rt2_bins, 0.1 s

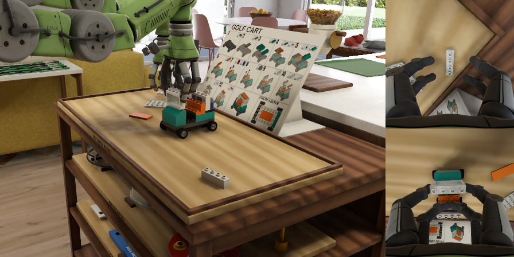R 524 -37 125, 0 0 -100, -8 100 0, 56, tips 19 -39 146, 18 33 146, -18 5 139, -18 -5 139. L 671 314 43, 0 0 -100, 85 52 0, 66, tips 18 46 147, 18 -36 139, -18 -36 137, -18 35 136. Base. Camera -14 -950 404, 50 80 -34, 85 -53 1

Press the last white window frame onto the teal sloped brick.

0 127 128 125 128 128 128 171 128 128 128 128 128 128 128 128 128 128 128 128 128 128 128 128 128 128 155 128 126 125 128 131 128 128 130 128 128 125 128 128 128 128
